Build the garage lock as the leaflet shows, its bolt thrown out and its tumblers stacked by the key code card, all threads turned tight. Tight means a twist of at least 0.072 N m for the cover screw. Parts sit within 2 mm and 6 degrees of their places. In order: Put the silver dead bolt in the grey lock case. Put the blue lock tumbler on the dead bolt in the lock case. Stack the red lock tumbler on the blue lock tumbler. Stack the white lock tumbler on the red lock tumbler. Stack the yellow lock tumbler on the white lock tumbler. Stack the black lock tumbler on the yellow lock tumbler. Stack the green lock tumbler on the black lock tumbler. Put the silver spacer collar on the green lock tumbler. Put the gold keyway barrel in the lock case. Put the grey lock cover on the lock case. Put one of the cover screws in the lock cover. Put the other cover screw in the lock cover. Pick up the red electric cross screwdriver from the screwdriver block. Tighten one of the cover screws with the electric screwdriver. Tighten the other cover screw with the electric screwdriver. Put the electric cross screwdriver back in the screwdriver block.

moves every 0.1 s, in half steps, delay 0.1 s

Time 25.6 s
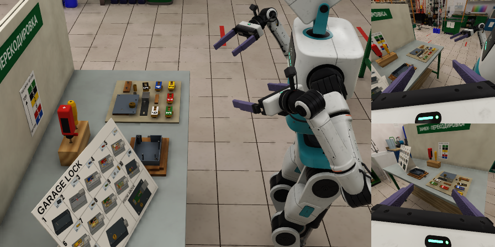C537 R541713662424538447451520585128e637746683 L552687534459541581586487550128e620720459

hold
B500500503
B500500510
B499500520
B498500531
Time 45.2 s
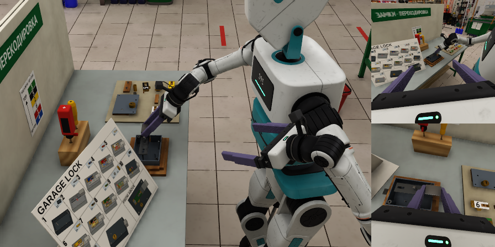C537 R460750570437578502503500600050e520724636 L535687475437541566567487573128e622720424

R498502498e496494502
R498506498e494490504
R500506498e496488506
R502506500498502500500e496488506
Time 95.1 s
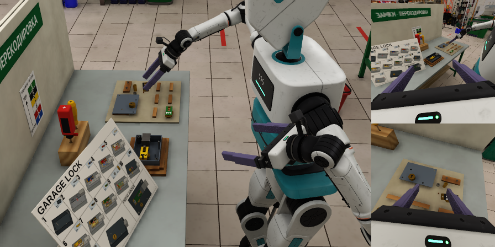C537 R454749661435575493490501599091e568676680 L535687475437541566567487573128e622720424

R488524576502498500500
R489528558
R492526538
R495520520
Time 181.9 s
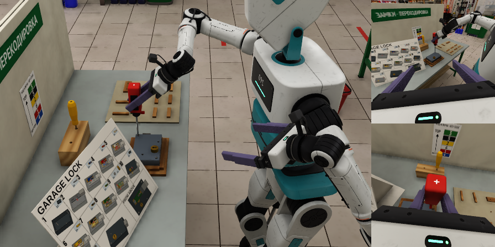C537 R447720568426567502503500600042e508670641 L535687475437541566567487573128e622720423

R500508500
R500510500
R500512500
R498514500
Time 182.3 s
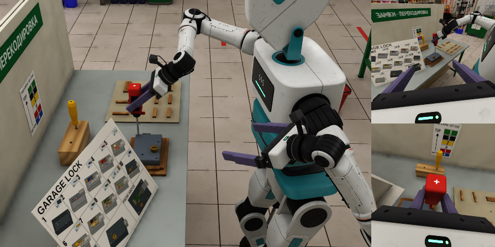C537 R448720568425567503503500600042e508671641 L535687475437541566567487573128e622720423

R498516500
hold
hold
hold
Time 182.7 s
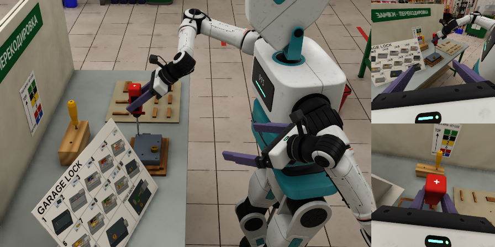C537 R448721568426567503503500600042e508671641 L536687475437541566567487573128e622720423

hold
hold
hold
R498516500
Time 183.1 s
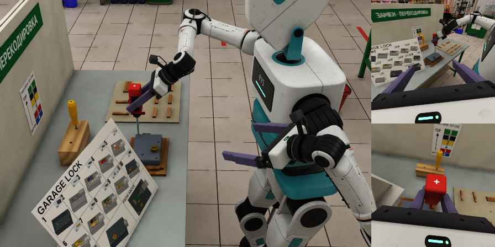C537 R448721568426567503503500600042e508671641 L535687475437541566567487573128e622720423

hold
hold
hold
hold
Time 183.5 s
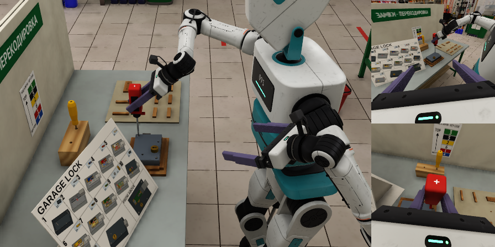C537 R448721568426567503503500600042e508671641 L536687475437541566567487573128e622720423

hold
hold
hold
R498516500
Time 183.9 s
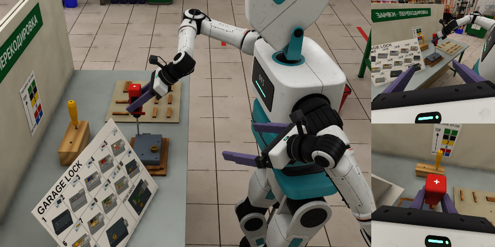C537 R448721568426567503503500600042e508671641 L535687475437541566567487573128e622720423

hold
hold
hold
hold
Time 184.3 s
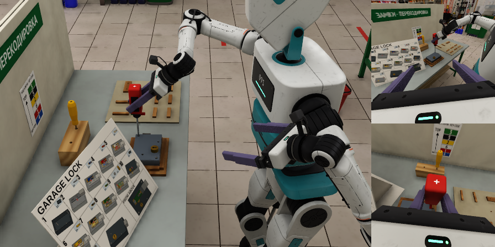C537 R448721568426567503503500600042e508671641 L535687475437541566567487573128e622720423

hold
R498516500
hold
hold
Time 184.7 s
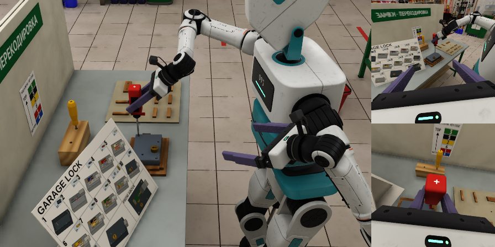C537 R448721568426567502503500600042e508671641 L535687475437541566567487573128e622720423

hold
hold
R500516500
hold
